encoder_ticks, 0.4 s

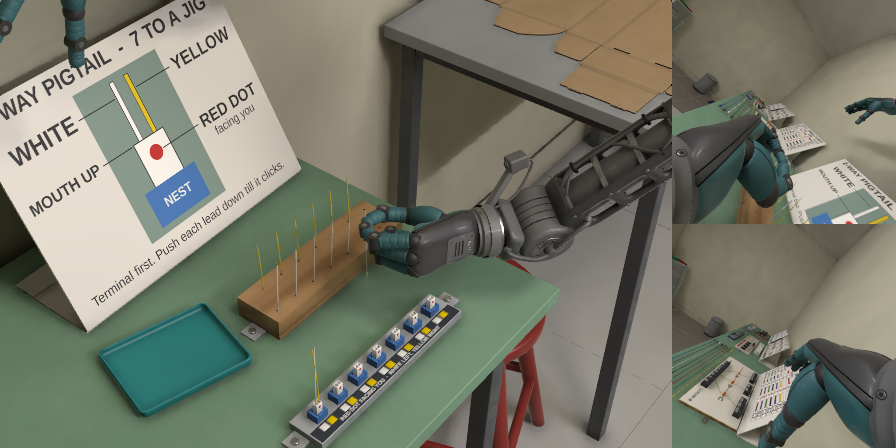R joints 8 7 -26 129 -8 -75 19, 517 -79 404, 41 8 -91, 90 15 41, 96, tips 15 -12 123, 21 106 124, 4 106 125, -13 107 122. L joints -40 21 -30 90 17 50 67, 223 81 140, 50 -87 -2, -86 -49 -13, 0, tips 18 -40 106, 20 -51 108, 6 -44 63, -10 -42 57. Torso joints 544. Base. Camera 830 818 941, -47 -61 -64, -79 62 -1
2144,2133,1752,3520,1955,1193,2262,96,15,-12,123,21,106,124,4,106,125,-13,107,122,1597,2292,1702,3069,2240,2616,2809,0,18,-40,106,20,-51,108,6,-44,63,-10,-42,57,544,0,0,2048

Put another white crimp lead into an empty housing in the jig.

2144,2133,1753,3520,1955,1193,2262,96,15,-12,123,21,106,124,4,106,125,-13,107,122,1658,2362,1750,3080,2279,2552,2873,0,18,-44,104,20,-47,105,6,-44,64,-10,-41,57,544,0,0,2048
